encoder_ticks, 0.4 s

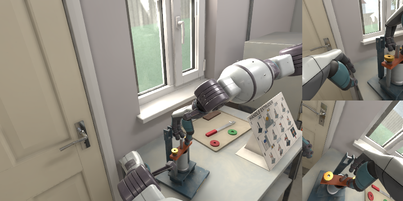R joints 76 55 -69 109 30 -89 91, 716 -327 176, 1 -2 -100, 77 -64 2, 26, tips 24 34 154, 34 80 155, 9 80 154. L joints 67 13 -53 70 63 -37 1, 833 -164 116, 0 -48 -88, -79 54 -30, 20, tips 22 -38 153, 30 -78 154, 6 -78 155. Torso joints 491. Base. Camera 575 328 663, 34 -84 -42, -94 -33 -9
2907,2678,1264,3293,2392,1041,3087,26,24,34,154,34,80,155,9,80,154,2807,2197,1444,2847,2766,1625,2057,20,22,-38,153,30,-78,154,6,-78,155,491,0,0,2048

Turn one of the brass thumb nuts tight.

2892,2690,1267,3328,2383,1027,3106,22,22,38,153,34,81,155,9,81,154,2807,2197,1444,2847,2766,1625,2057,20,22,-38,153,30,-78,154,5,-78,154,491,0,0,2048
